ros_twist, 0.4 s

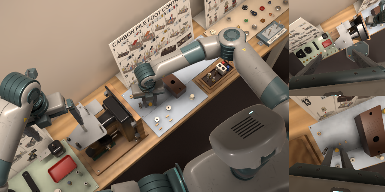R 509 126 18, 0 0 -100, -17 -99 0, 30. L 361 451 400, 0 0 -100, 0 -100 0, 128. Base. Camera -54 238 1260, 44 -7 -90, -33 -94 -9

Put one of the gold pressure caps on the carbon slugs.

right_twist: {linear: {x: 0.002, y: -0.001, z: 0.003}, angular: {x: 0.00, y: 0.00, z: 0.00}}
right_gripper: {position: 0.000}
left_twist: {linear: {x: 0.000, y: 0.000, z: 0.000}, angular: {x: 0.00, y: 0.00, z: 0.00}}
left_gripper: {position: 0.128}
cmd_vel: {linear: {x: 0.000, y: 0.000}, angular: {z: 0.000}}
